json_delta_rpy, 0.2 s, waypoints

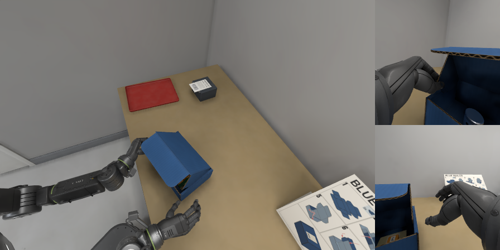R 447 -145 978, 82 17 -54, 48 -72 50, 55, tips 13 6 105, 17 74 106, 3 72 106, -10 71 103, -23 75 92. L 538 114 946, 81 -32 -48, -55 -71 -45, 0, tips 14 -31 104, 14 -44 105, 4 -38 103, -10 -36 101, -24 -40 92. Base. Camera 354 -208 1571, 46 36 -81, 64 -77 2

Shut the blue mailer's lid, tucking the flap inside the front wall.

{"right": {"position": {"x": 13.2, "y": -9.1, "z": 25.1}, "rotation": {"roll": -12.4, "pitch": 5.1, "yaw": 11.0}, "grip": 0.94, "thumb": {"thumb_x": 0.1, "thumb_y": -10.7, "thumb_z": -0.1}, "index": {"index_x": 0.0, "index_y": 9.0, "index_z": -1.0}, "middle": {"middle_x": 0.0, "middle_y": 11.8, "middle_z": 0.0}, "ring": {"ring_x": 0.0, "ring_y": 13.0, "ring_z": -1.0}, "little": {"little_x": 0.0, "little_y": 9.0, "little_z": -4.0}}, "left": {"position": {"x": 0.6, "y": 0.0, "z": -0.5}, "rotation": {"roll": 0.0, "pitch": 0.1, "yaw": -0.1}, "thumb": {"thumb_x": -6.0, "thumb_y": -13.0, "thumb_z": -5.0}, "index": {"index_x": 2.2, "index_y": 13.3, "index_z": -5.7}, "middle": {"middle_x": 0.1, "middle_y": 1.0, "middle_z": -0.5}, "ring": {"ring_x": 0.0, "ring_y": 0.1, "ring_z": 0.0}, "little": {"little_x": 0.2, "little_y": -0.8, "little_z": 0.0}}}
